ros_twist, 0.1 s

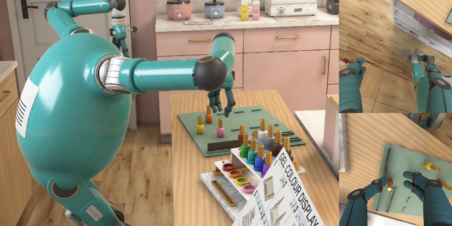R 403 -272 147, 0 6 -100, -11 99 6, 34, tips 0 -26 146, 12 25 147, -12 25 147. L 265 349 218, 0 0 -100, 0 -100 0, 126, tips 0 75 145, 12 -74 147, -12 -74 147. Base. Camera -430 -1718 750, 38 86 -34, 91 -42 -4

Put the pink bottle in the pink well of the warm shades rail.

right_twist: {linear: {x: 0.102, y: 0.197, z: -0.074}, angular: {x: 0.01, y: -0.02, z: -0.17}}
right_gripper: {position: 0.034}
right_thumb: {thumb_x: 0.000, thumb_y: 0.000, thumb_z: 0.000}
right_index: {index_x: 0.000, index_y: 0.000, index_z: 0.000}
right_middle: {middle_x: 0.000, middle_y: 0.000, middle_z: 0.000}
left_twist: {linear: {x: 0.000, y: 0.000, z: 0.000}, angular: {x: 0.00, y: 0.00, z: 0.00}}
left_gripper: {position: 0.126}
left_thumb: {thumb_x: 0.000, thumb_y: 0.000, thumb_z: 0.000}
left_index: {index_x: 0.000, index_y: 0.000, index_z: 0.000}
left_middle: {middle_x: 0.000, middle_y: 0.000, middle_z: 0.000}
cmd_vel: {linear: {x: 0.000, y: 0.000}, angular: {z: 0.00}}
